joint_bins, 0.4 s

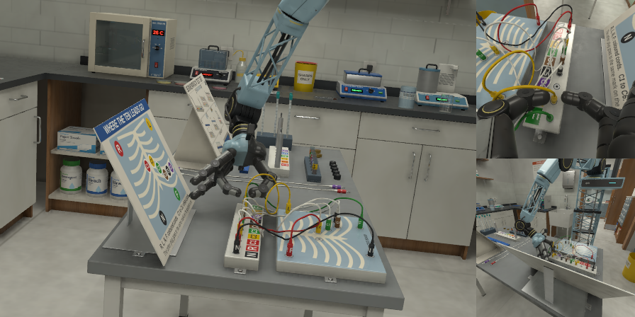R joints 28 91 -17 64 -119 -77 107, 663 -237 866, 3 78 -63, 100 -4 0, 17, tips 0 -21 158, 30 125 157, 0 19 160, -30 123 158. Torso joints 832. Camera 908 1138 1298, -15 -96 -24, -99 13 9

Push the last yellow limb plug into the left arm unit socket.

128 128 128 128 128 128 128 12 128 132 128 128 128 128 128 124 128 128 128 128 128
